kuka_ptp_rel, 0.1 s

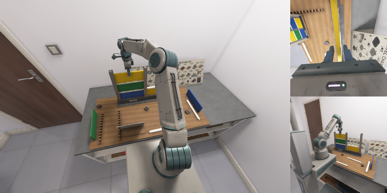R joints 7 45 38 64 -27 79 -63, 670 134 381, 0 0 -100, 100 0 0, 28. Torso joints 606. Base. Head -11 49. Camera 0 135 854, 64 -13 -76, -20 -98 0

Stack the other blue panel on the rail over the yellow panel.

PTP_REL {A1 -0.04, A2 -0.24, A3 0.06, A4 -0.46, A5 0.14, A6 0.63, A7 -0.15}
